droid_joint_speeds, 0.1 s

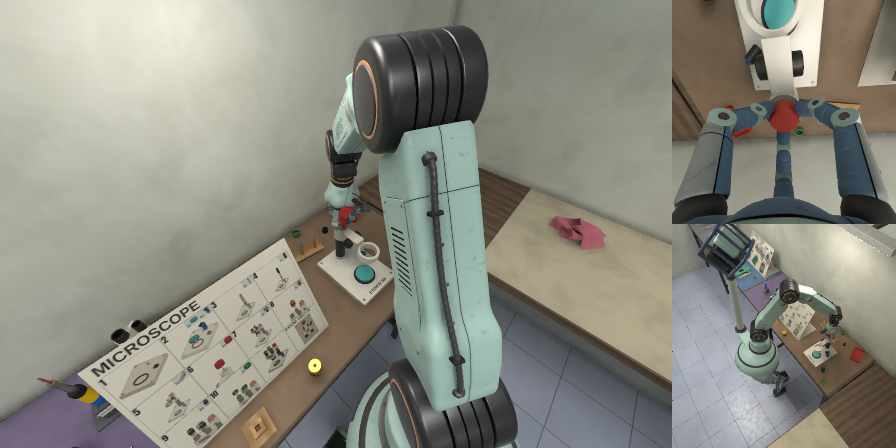R joints 31 22 105 5 46 -90, 407 -243 993, 2 -1 -100, 56 83 0, 27, tips 0 -21 146, 19 11 145, -19 10 146. Torso joints 290. Base. Camera 29 153 1543, 50 -49 -72, -70 -71 0

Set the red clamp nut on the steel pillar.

[-0.01, -0.02, 0.04, -0.01, -0.05, 2.03, 0.91, 0.000, 0.000, 0.000, 0.000, 0.000, 0.000, 0.000, 0.000, 0.000, 0.000, 0.000, 0.000, 0.00]
